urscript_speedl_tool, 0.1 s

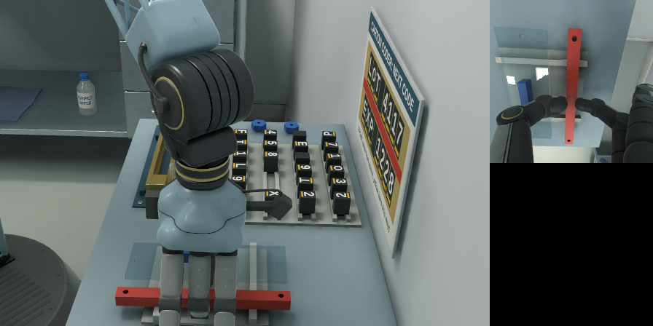R -41 542 569, -1 100 -1, -2 -1 -100, 11, tips 0 -19 157, 30 117 163, 0 16 159, -30 117 163. Base. Camera 572, 1 52 85, 100 -2 0

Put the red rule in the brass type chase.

speedl(in_tool([-0.002, 0.001, -0.095, 0.00, 0.00, 0.00]), a=5)
rq_move(255)
set_thumb([0.000, 0.000, 0.000])
set_index([0.000, -0.009, 0.002])
set_middle([0.000, 0.000, 0.000])
set_ring([0.000, -0.009, 0.002])
set_base([0.000, 0.000, 0.00])
